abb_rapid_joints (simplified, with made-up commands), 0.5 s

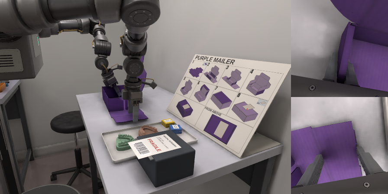R joints 99 28 -123 112 -56 -2 -5, 470 -196 24, 1 8 -100, -8 -99 -8, 68. L joints 96 17 -124 118 -60 -35 3, 506 143 22, 44 -3 -90, -7 -100 0, 9. Torso joints 701. Base. Camera 221 -893 330, 39 87 -29, 92 -40 0
T_ROB_R: MoveAbsJ [98.9,27.8,-122.5,111.7,-56.2,-2.2,-4.5], v10, fine, tool0;
T_ROB_R: g_MoveTo 68.3;
T_ROB_L: MoveAbsJ [96.5,16.8,-124.3,117.8,-59.6,-34.8,3.1], v10, fine, tool0;
T_ROB_L: g_MoveTo 9.3;
Set_torso [701.2];
Set_base [0.0,0.0,0.0];

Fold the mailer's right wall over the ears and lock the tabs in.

T_ROB_R: MoveAbsJ [100.7,31.7,-119.4,113.9,-53.2,0.5,-5.7], v60, fine, tool0;
T_ROB_R: g_MoveTo 66.2;
T_ROB_L: MoveAbsJ [94.0,16.8,-125.7,117.9,-58.0,-40.9,2.5], v20, fine, tool0;
T_ROB_L: g_MoveTo 7.9;
Set_torso [699.9];
